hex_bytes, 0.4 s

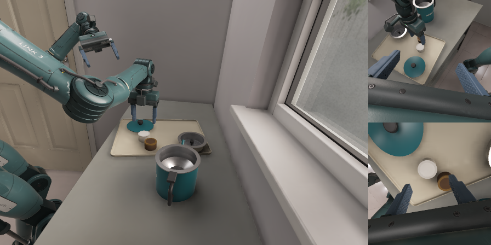R -133 351 677, 0 100 -1, 100 0 -10, 72. L -326 152 801, 50 64 -58, -85 27 -44, 110. Base. Camera 1200, 4 46 89, 100 -9 0

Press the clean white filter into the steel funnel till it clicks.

83D7E182E800800800575800800800800800800000800800800
